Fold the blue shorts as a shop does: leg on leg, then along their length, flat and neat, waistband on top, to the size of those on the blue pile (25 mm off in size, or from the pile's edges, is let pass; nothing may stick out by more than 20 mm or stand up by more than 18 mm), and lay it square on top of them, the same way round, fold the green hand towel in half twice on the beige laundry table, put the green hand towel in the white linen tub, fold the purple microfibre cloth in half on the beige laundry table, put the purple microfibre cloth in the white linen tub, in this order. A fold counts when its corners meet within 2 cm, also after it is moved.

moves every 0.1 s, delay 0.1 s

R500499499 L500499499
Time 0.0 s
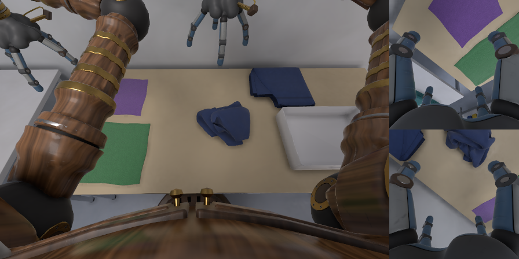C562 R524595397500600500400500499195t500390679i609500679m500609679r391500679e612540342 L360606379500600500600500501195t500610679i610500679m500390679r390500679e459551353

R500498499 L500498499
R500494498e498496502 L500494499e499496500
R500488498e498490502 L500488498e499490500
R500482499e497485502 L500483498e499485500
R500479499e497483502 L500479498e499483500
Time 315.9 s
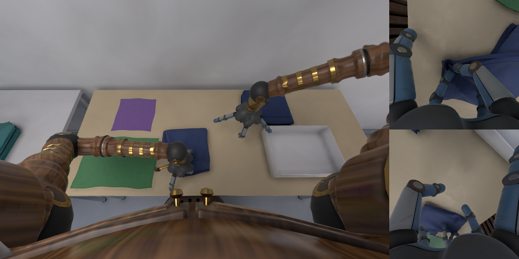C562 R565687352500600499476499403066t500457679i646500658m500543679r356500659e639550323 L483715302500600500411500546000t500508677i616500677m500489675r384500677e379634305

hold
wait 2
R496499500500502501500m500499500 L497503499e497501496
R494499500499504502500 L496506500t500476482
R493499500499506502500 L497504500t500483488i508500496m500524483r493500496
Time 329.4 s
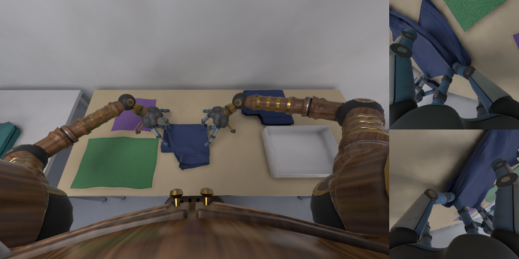C562 R518710364443581492418443505000t500489675i616500677m500509675r371500671e634606316 L459710366558581494419558494000t500508682i616500677m500489683r372500672e359626289

R502483493 L499483495
R501482494 L499482497e494490504
R501482494 L500482498
R501483495e504488502 L500483499
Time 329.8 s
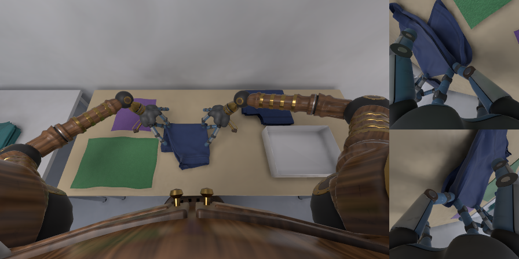C562 R518703362443582492418443505000t500489675i616500677m500509675r371500671e637602316 L459703365558581494418558494000t500508682i616500677m500489683r372500672e356623288

R501484496 L499484499
R501486496 L499486499
R501489497 L500489499
R500493498 L500494499
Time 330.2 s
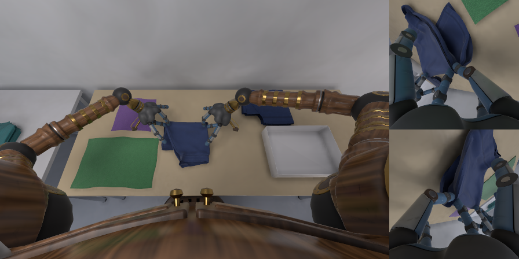C562 R518697361443582492418443505000t500489675i616500677m500509675r371500671e639597316 L459697365558581494419558494000t500508682i616500677m500489683r372500672e354620289

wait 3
R501499499
hold
hold
R501501501 L499501500
R501503502 L499503501
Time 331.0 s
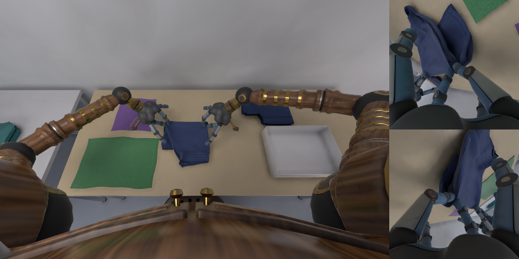C562 R518696360443581492418443505000t500489675i616500677m500509675r371500671e639596316 L459696365558581493419558494000t500508682i616500677m500489683r372500672e354620289

R500505502 L500505502
R500505502 L500506503
R501506503 L499506503
R501506503 L499507503
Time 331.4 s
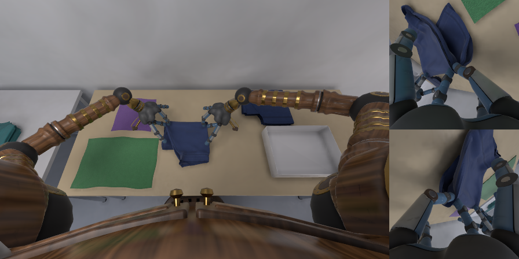C562 R518698362443581492418443505000t500489675i616500677m500509675r371500671e638598316 L459699366558581493419558494000t500508682i616500677m500489683r372500672e355621289

R501507502 L499507503
R501507502 L499507503
R500508502e495503504 L500508503
R500508502e495503504 L499508503
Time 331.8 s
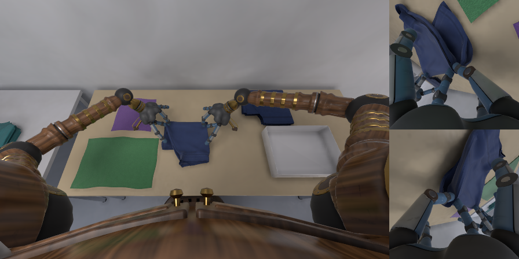C562 R518702363443581492418443505000t500489675i616500677m500509675r371500671e637601316 L459702367558581493419558494000t500508682i616500677m500489683r372500672e357622290

R501508503 L499508502
R501508502 L500508502
R501507501 L500508502
R501507501 L499508502
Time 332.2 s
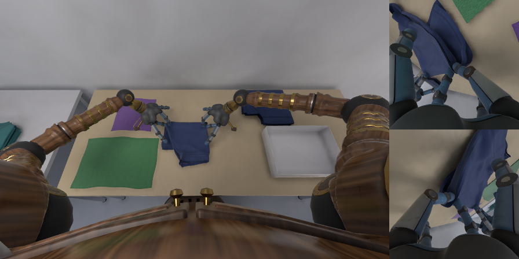C562 R518706365442581492418443505000t500489675i616500677m500509675r371500671e635602317 L459706369558581493419558494000t500508682i616500677m500489683r372500672e359624291

R500508501 L499508502
R500507501 L499507502
R501507501 L499506501
R501506501 L500506501e503499506
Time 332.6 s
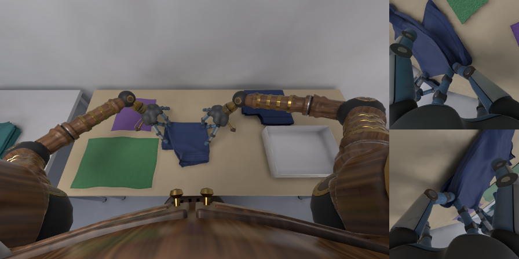C562 R518709366442581492418443505000t500489675i616500677m500509675r371500671e634605316 L459710370558581493419558494000t500508682i616500677m500489683r372500672e360626292

R500505500 L500506501e503499506
R500504499 L499504501e504501504
R501503499 L500502499
hold
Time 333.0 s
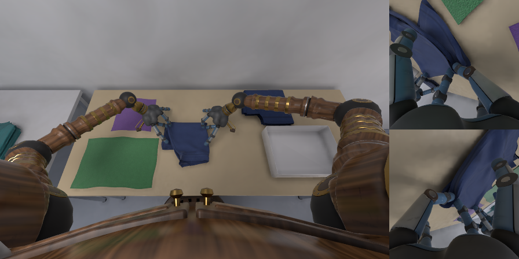C562 R518712366442581492418443505000t500489675i616500677m500509675r371500671e633607316 L459712371558581493419558494000t500508682i616500677m500489683r372500672e361626292

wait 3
Rm500468475
R501498499t500515490i508500496m500477483r496500497
R502498499t500500498i519500489m500497496r493500494
Rt500493503i520500488m500509503r486500489
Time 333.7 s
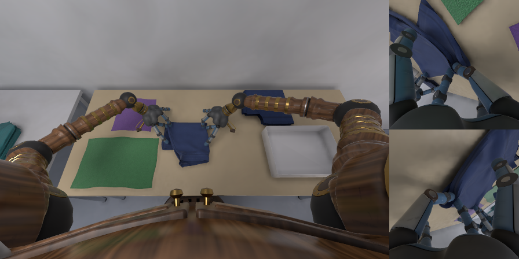C562 R518712366443581492418443505001t500489676i618500676m500509675r370500671e633607316 L459713371558581493419558494000t500508682i616500677m500489683r372500672e361626292

R502499499t500486503i516500489m500517504r486500489
Rt500490504i513500490m500514505r490500492
R501498499t500491501i510500493m500512502
Rt500498500m500504501
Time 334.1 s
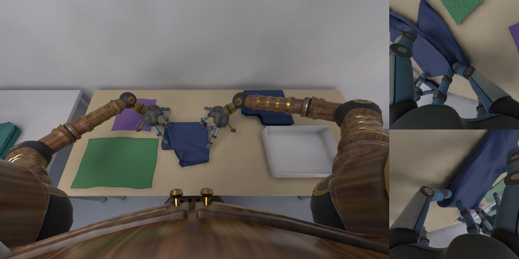C562 R519712366443582492418443505025t500477679i640500662m500522678r355500659e633607316 L459713371558581493419558494000t500508682i616500677m500489683r372500672e361626292

R501499499t500494500m500506500
R501499499t500498500i501500499m500502500
R501498499t500493500m500507500
R501498499t500498500m500503500
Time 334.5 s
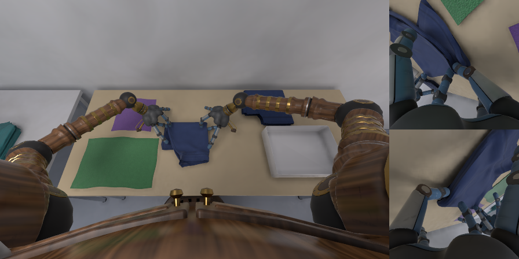C562 R519712366443582492418443505037t500471679i645500658m500528679r354500658e633607316 L459713371558581493419558494000t500508682i616500677m500489683r372500672e361626292

R501499499t500494500m500507500
R502497499t500498500m500503500
R506488496t500495500m500505500
R509479493e511484499
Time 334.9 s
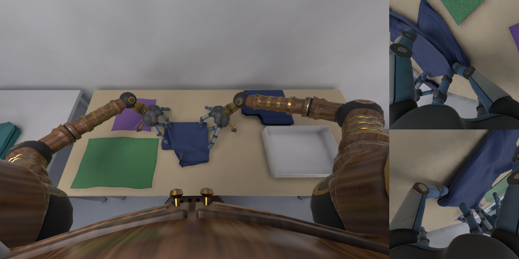C562 R520711366443582492418443505049t500466679i646500657m500534679r354500658e634606315 L459713371558581493419558494000t500508682i616500677m500489683r372500672e361626292

R505477489502500497500e509474506 L500499499
R497479485503499493500e502470514
R488481480503499490500e493471521
R482483476504499489500e486474525
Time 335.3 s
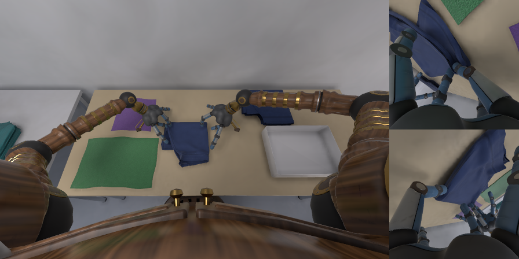C562 R521702362447585494415447503055t500463679i646500657m500537679r354500658e638595317 L459712371558581493419558494000t500508682i616500677m500489683r372500672e361626293

R477487472504499488500
R475491471504500488500
R474496471504500488500
R473499470504500488500
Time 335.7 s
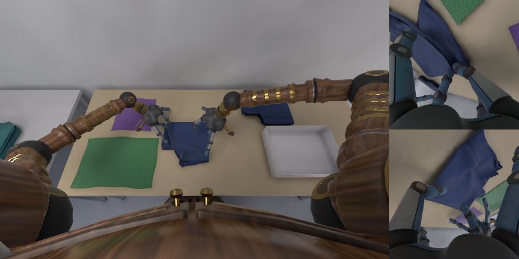C562 R513697351463593499407463500055t500463679i646500657m500537679r354500658e630587328 L459712371558581493419558494000t500508682i616500677m500489683r372500672e361626293

R471500470504501489500
R469501470504501489500
R469503470504500488500
R470503471504500488500
